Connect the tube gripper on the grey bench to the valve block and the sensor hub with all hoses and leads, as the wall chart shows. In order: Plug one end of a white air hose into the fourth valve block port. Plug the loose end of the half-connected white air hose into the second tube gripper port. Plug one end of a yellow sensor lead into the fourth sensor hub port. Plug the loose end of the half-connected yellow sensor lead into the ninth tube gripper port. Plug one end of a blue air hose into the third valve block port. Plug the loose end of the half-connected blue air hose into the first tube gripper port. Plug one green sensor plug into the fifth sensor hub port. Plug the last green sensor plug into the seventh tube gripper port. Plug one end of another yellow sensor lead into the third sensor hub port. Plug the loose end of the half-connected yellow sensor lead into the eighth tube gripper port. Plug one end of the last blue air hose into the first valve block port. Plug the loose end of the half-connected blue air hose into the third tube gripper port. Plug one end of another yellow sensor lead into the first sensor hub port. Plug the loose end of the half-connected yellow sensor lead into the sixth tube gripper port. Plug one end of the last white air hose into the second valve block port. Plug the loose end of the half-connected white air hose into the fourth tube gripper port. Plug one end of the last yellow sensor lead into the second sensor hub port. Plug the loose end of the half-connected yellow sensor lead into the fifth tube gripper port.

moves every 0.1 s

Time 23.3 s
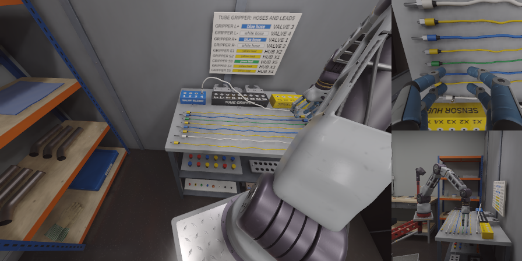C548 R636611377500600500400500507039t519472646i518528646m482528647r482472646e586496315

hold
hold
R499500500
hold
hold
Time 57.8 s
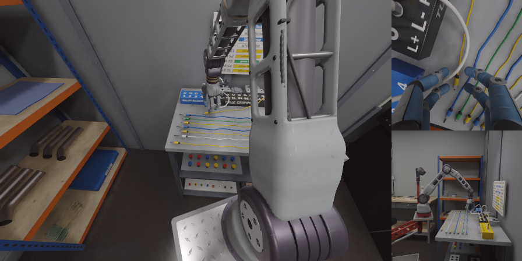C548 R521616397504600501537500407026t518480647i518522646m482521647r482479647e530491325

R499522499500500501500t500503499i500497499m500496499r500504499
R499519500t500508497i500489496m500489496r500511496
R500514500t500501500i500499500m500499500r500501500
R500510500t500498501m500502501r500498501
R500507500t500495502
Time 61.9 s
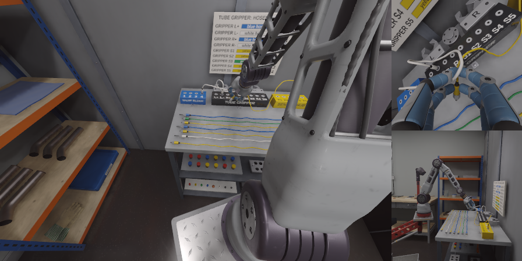C548 R557598403505575566575541447000t518497646i518506645m482511645r482489645e546477302

R552490509523490484500
R553493510522491483500
R553495510522491483500i500463472
R554497511522493482500
R555498512522495482500t501535478
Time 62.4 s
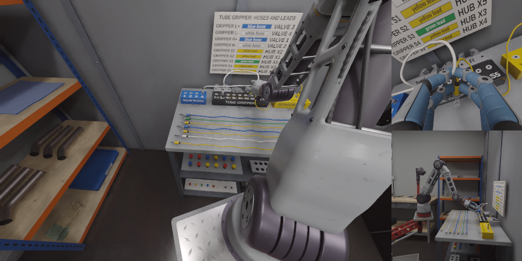C548 R581594409508542590593529477000t518491648i518500644m482511645r482489645e560484311

R552500515523495482500i500468474
R545504517522495482500i500468474
R537507517520497484500
R530508516518498487500
R524508514514498491500t501536477i500469475
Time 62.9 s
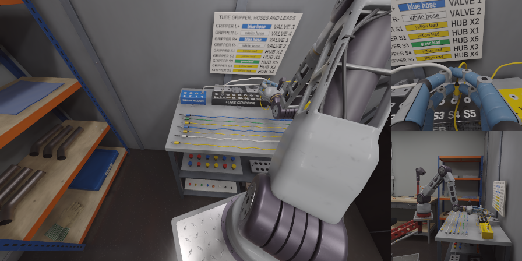C548 R599595418508506600600505492000t518489648i518498643m482511645r482489645e579502327

R520508512509499495500
R516504507505500498500
hold
Ri500472476
hold
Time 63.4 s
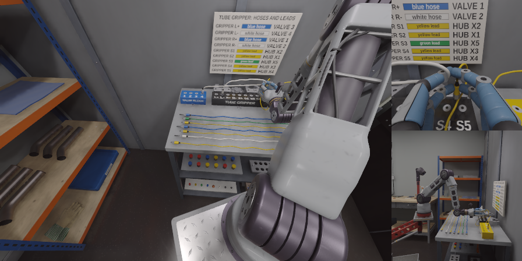C548 R601597421506498600600498494000t519488649i518497642m482511645r482489645e582509332

R514500500
R519502499501501500500
R524505498502501499500
R522508498t500539476
R518510498501501501500i500475478
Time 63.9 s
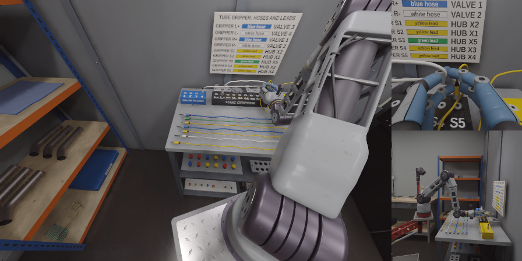C548 R603599421506496600600496494000t519482649i518491639m482511645r482489645e585512333

R515509499i500478481
R515508499
R515507499
R515508499
R514509499
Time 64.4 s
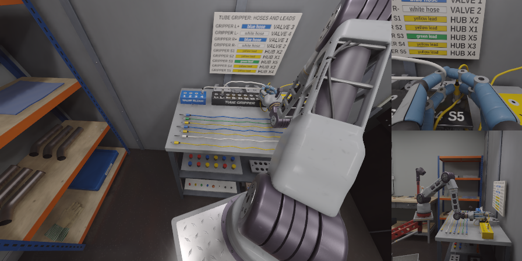C548 R604603421506495600600495494000t519482650i518490639m482511645r482489645e586515335

R513511499
R513512499
R513513499
hold
R513512498
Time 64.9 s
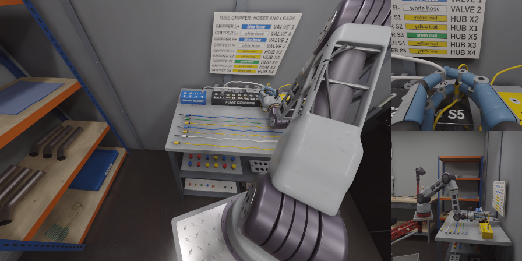C548 R604604422506493600600495494000t519482650i518490639m482511645r482489645e587517336

hold
hold
R513506499
R513502499
R513499498
R513497499
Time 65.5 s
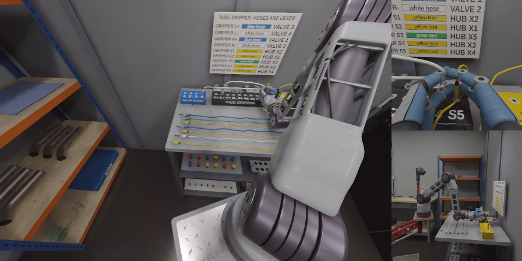C548 R604603421506495600600495494000t519482650i518490639m482511645r482489645e586516335

R513498499
Ri500480482
hold
hold
R513492499
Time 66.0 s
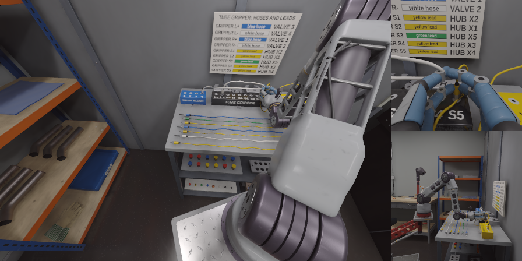C548 R604603421506496600600496494000t519482650i518490639m482510645r482489645e586515335

R513486500
R513481500
R513484500
R513489499
hold
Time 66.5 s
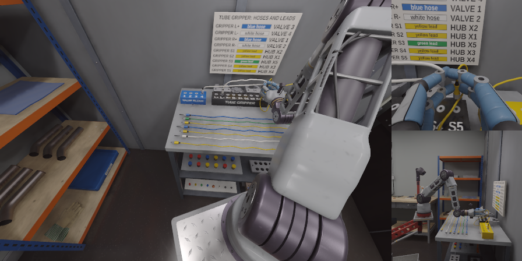C548 R604596421506495600600495494000t519482650i518490638m482511645r482489645e584510332

hold
R506500493
R498501487
R494506484
R494510487
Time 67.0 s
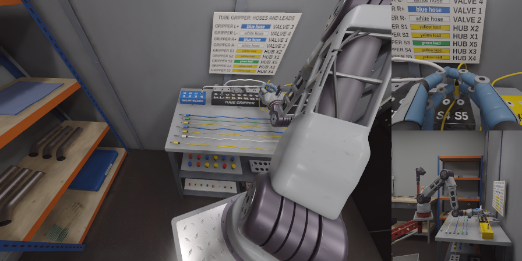C548 R600598417507495600600496493000t519484649i518492639m482511645r482489645e583509332

R498512492
R502511496i500476481
R509508499
R515504499i500475480
R519502499
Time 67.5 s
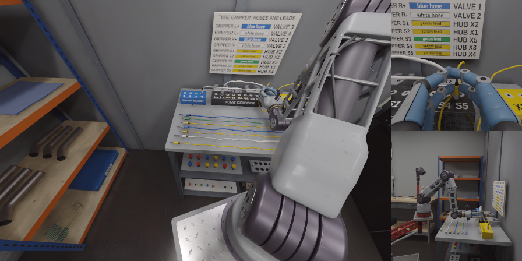C548 R601601415506495600600496494000t519486649i518494640m482511645r482489645e585512333

R521501499
R523501498i500476481
R526500497
R528500497
R530500497t500546474i500481484
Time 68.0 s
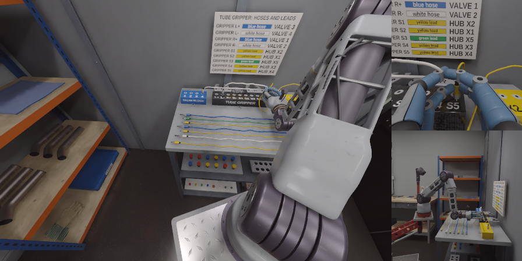C548 R606602415506495600600495494000t519477650i518485635m482511645r482489645e589513331

R531501496i500485486
R531499496500501502500i500489490
R524495497t499555473i500493494
R514491498i500493495
R492490505t500545474i500484490
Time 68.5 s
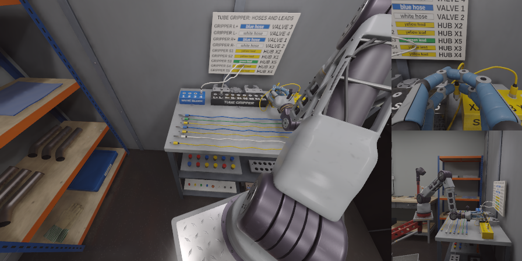C548 R613600414507495600600496493000t518485650i518491635m482511645r482489645e592513328

R488488510i500481489
R484491517i500480488
R483496519t500536480i500485494m500468481r500533480
R488500514t500529485i500493499m500476488r500525487
Rt500522490i500501503m500485494r500516493
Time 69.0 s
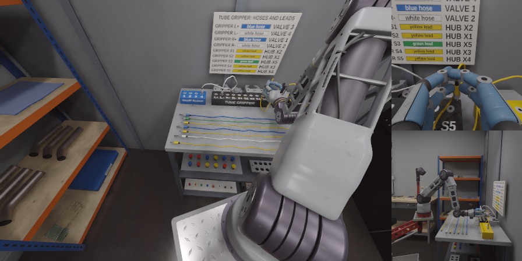C548 R607597421507496600600497493000t519486650i518493637m482511645r482489646e585510331

R500500501t500515494i500509507m500494498r500507498
Rt499512496i500511508m500497499r500504499
Rm500496499
Ri500504503
Rt500506497
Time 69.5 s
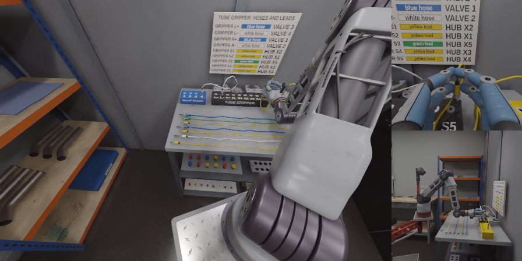C548 R607596421507496600600497493000t518492648i518502642m482513647r482488646e585510331

hold
Rt500505497
R498501496i500503501
R495503489
R493505485t500505498
R493510486t500504498i500503502
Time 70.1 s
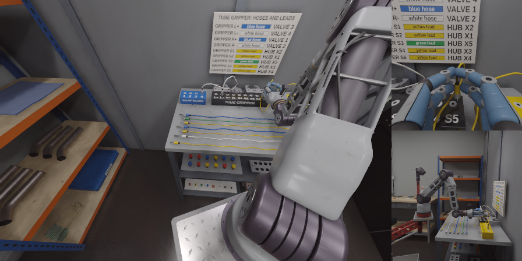C548 R605598418507496600600497493000t518493648i518503642m482513647r482488646e586510331

R495512490
R498512495i500503502
R497507499t500503498
R492504500
R488501500
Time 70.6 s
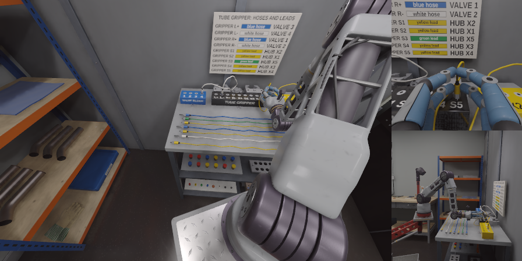C548 R602602415506496600600497493000t518493647i518506644m482513647r482488646e586513333

R487500501
R487500501
R487500501
R490498501
R496495501t500503499i500499500
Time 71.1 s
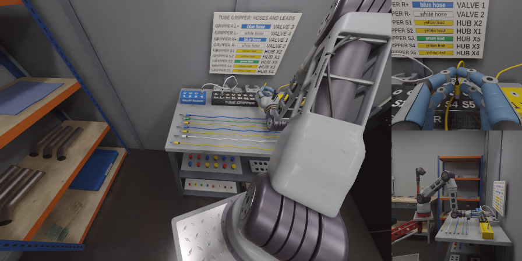C548 R596602415507496600600497493000t518494647i518507644m482513647r482488646e582512334

R504491502
R510487504
R514488509
R517493515
R515498516
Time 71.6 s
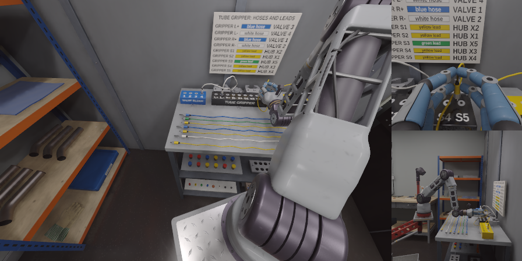C548 R601597419506496600600497493000t518494647i518507644m482513647r482488646e583510332

R508500509
hold
R500500500
hold
R500500499501500500500
R500502498503500500500t500503499
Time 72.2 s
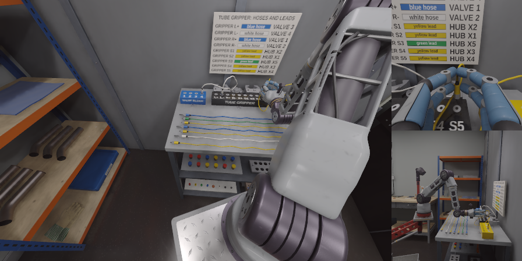C548 R603597421506495600600497493000t518494647i518507644m482513647r482488646e584510332

R500504497505500500500
R500505498506500500500
R500506498505500500500
R500509499
R500510500
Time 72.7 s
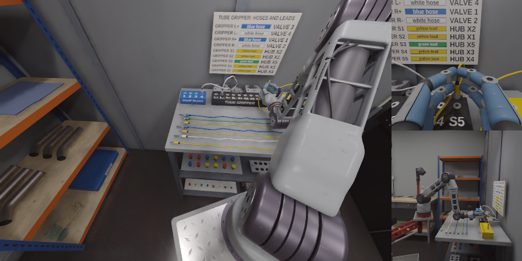C548 R603600420506488599600497493000t518494647i518507644m482513647r482488646e586516335

R500509501
R500507500
R500508500
R500509500
R500510500
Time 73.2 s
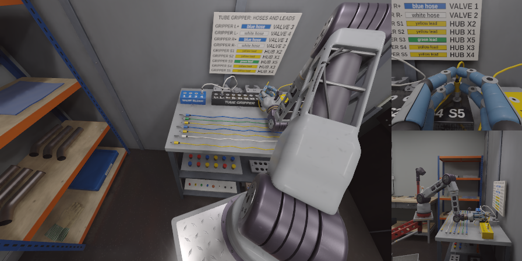C548 R603604420506488599600497493000t518494647i518507644m482511646r482490646e587520338

R500509500i500498500
R500508500t500507497i500493498m500494498r500506498
R500507500t500508496i500491497m500493497r500507497
Rt500510495i500490496m500492496r500508496
Rt500510495i500489496m500492496r500508496
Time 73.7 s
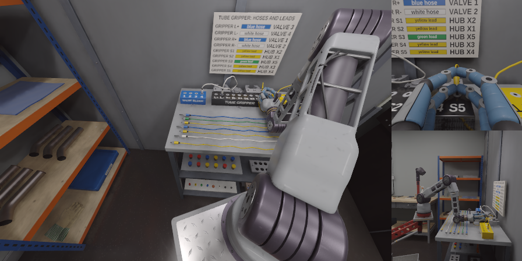C548 R603606421507488599600498493000t518495647i518506644m482506644r482494644e588522339

Rt500511495i500488495m500492496r500509496
Rt500512494i500486494m500491495r500510495
Rt500513494i500485494m500489495r500511495
Rt500515493i500483493m500488494r500512494
R500504499t500516492i500482492m500487494r500514493
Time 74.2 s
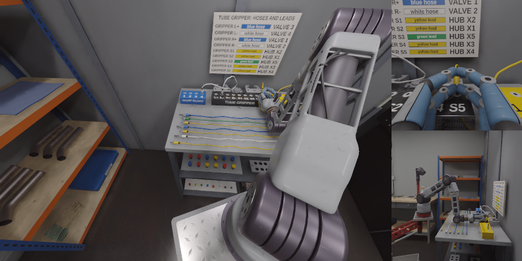C548 R603606421507488599600499493000t518495647i518505645m482505644r482494644e587522339

R500502499i500481491m500486493r500515493
R500500500t500518491i500480490m500485492r500516492
R500499500t500519490i500479489m500484491r500517491
R500499500t500520489i500478487m500483490r500518490
Ri500476486m500481489r500519489
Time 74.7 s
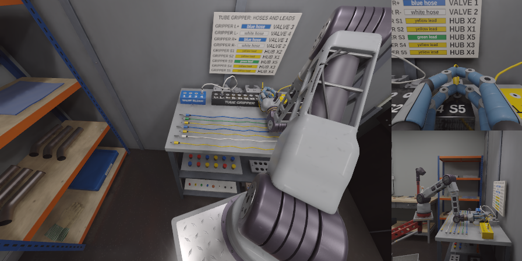C548 R603606420507488599600498493000t518495647i518505645m482505644r482494644e587521338

R501500500t500521488i500475486m500480489r500521489
Rt500522487i500474485m500479488r500522488
Rt500523486i500473484m500478487r500523487
Ri500472483m500477486r500523486
R500500500t500524485r500524485
